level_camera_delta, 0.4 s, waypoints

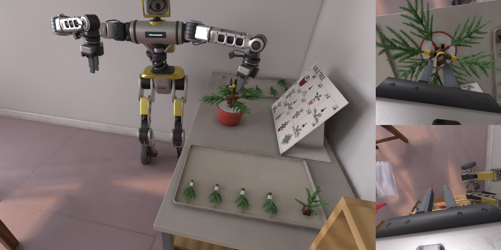R -442 361 1003, -16 99 3, 17 0 99, 25. L 241 410 907, -18 98 12, 55 0 83, 25. Base. Camera 1376, 1 56 83, 100 -1 0

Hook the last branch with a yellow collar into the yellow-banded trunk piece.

R500500500500500500500 L511357492 B500500500
